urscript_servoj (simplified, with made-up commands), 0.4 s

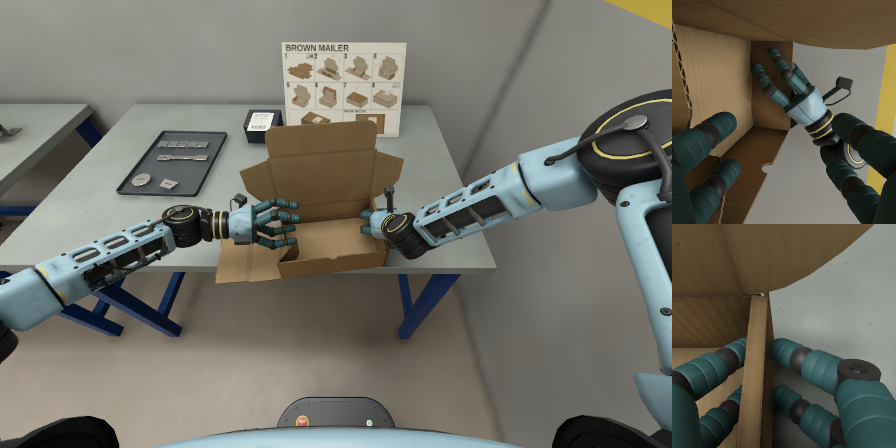R joints 105 18 -147 103 -160 45 38, 573 -115 886, 74 10 -67, 14 -99 0, 6, tips 19 -24 130, 19 -2 128, -19 -2 127, -19 -26 130. L joints 46 57 -71 91 -24 43 -103, 494 99 962, 19 -96 -22, 5 -21 98, 62, tips 19 39 131, 19 -39 131, -19 -40 131, -19 39 131. Torso joints 740. Base. Head 0 52. Camera 127 -1 1434, 61 0 -79, 0 -100 0
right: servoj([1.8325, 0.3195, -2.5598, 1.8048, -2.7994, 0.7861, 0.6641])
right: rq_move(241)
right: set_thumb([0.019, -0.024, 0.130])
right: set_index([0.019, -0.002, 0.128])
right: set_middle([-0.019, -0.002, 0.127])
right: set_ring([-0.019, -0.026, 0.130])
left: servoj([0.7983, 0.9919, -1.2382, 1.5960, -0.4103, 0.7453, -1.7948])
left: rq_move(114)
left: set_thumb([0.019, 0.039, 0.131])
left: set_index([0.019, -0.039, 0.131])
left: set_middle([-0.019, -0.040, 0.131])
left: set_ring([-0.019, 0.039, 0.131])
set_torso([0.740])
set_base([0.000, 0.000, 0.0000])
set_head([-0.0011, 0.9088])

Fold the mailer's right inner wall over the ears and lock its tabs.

right: servoj([1.8315, 0.3196, -2.5591, 1.8000, -2.7984, 0.7798, 0.6635])
right: rq_move(168)
right: set_thumb([0.019, -0.041, 0.131])
right: set_index([0.019, 0.026, 0.130])
right: set_middle([-0.019, 0.026, 0.130])
right: set_ring([-0.019, -0.044, 0.130])
left: servoj([0.7969, 0.9867, -1.2394, 1.5780, -0.4117, 0.7581, -1.8010])
left: rq_move(96)
left: set_index([0.019, -0.048, 0.130])
left: set_middle([-0.019, -0.055, 0.129])
left: set_ring([-0.019, 0.040, 0.131])
set_base([0.000, 0.000, 0.0001])
